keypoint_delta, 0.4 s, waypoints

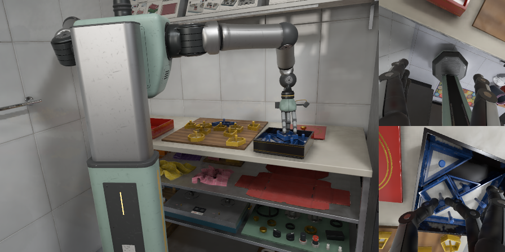R 449 411 1300, -2 99 -10, -21 -10 -97, 10, tips 0 -15 145, 23 90 139, 0 12 146, -23 93 137. L -314 329 1384, 0 100 0, 98 0 -19, 126, tips 0 76 145, 23 -74 147, 0 -74 147, -23 -74 147. Base. Camera 495, -2 27 96, 100 7 0

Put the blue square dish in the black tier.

R499522499498498491502500510t500504498i500500500m500495499r500502498 L500500500 B500500500
